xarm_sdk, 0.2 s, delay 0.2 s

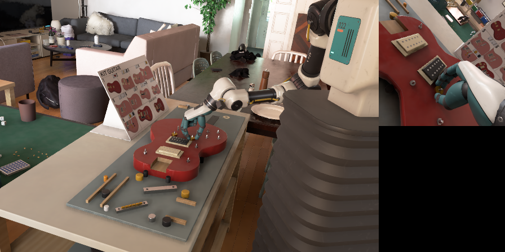R 342 -376 66, 0 0 -100, 98 -22 0, 15, tips 14 30 124, 24 59 125, 7 61 126, -10 40 60, -21 40 54. Base. Camera 611 739 604, -20 -90 -40, -98 18 9
arm.set_servo_cartesian([341.5, -375.9, 66.0, -179.8, 0.0, 77.3])
arm.set_gripper_position(136)
arm.move_thumb(13.7, 29.9, 124.0)
arm.move_index(24.1, 59.4, 125.1)
arm.move_middle(6.8, 61.1, 125.6)
arm.move_ring(-9.6, 39.9, 60.0)
arm.move_little(-21.2, 39.7, 54.1)
base.move(0.0, 0.0, 0.0)

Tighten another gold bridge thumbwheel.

arm.set_servo_cartesian([341.8, -375.4, 65.6, -180.0, 0.1, 42.8])
arm.set_gripper_position(0)
arm.move_thumb(17.3, 42.7, 120.6)
arm.move_index(22.8, 53.2, 122.8)
arm.move_middle(5.8, 52.2, 121.0)
arm.move_ring(-9.6, 41.0, 57.0)
arm.move_little(-21.2, 40.8, 52.1)
